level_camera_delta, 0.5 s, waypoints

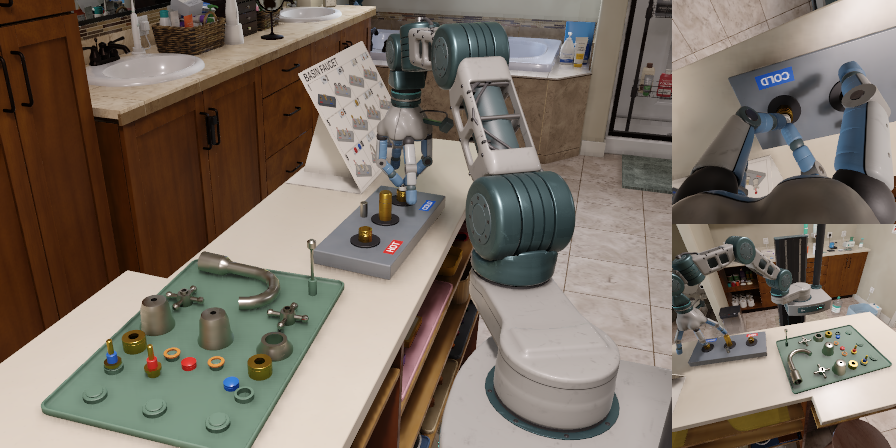R 136 508 1283, 0 100 -1, -100 0 -8, 0, tips 0 -9 155, 97 0 156, 0 8 155, -97 0 156. Base. Camera 589, 0 43 90, 100 1 0

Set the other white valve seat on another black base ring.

R500504500500500500500t500506497i502500499m500491494r498500499 B500500500
